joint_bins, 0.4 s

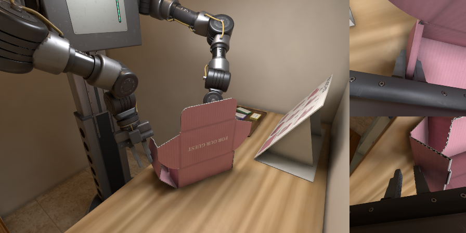R joints 76 13 -120 105 -56 -41 20, 463 -100 89, 35 6 -94, 35 92 19, 24. L joints 71 21 -122 77 -26 -24 -60, 595 162 30, 41 -16 -90, -36 -93 0, 9. Torso joints 932. Base. Camera 887 -366 488, -65 62 -45, 70 71 -3

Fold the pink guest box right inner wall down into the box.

128 136 127 135 160 109 112 167 128 128 128 129 128 127 128 16 127 128 128 128
